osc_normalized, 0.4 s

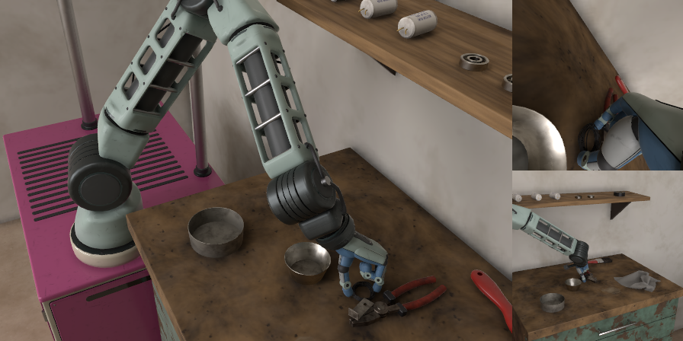R 784 247 14, 30 -8 -95, 27 96 0, 23, tips 13 14 104, 12 61 105, 5 38 54, -9 35 48, -18 35 43. Camera 1228 -186 682, -72 37 -58, 46 89 0

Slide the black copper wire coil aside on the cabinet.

[0.000, 0.000, 0.000, 0.000, 0.000, 0.000, 0.46, -0.003, -0.055, 0.006, -0.005, 0.046, 0.008, 0.000, 0.000, 0.000, 0.000, 0.000, 0.000, 0.000, 0.000, 0.000]
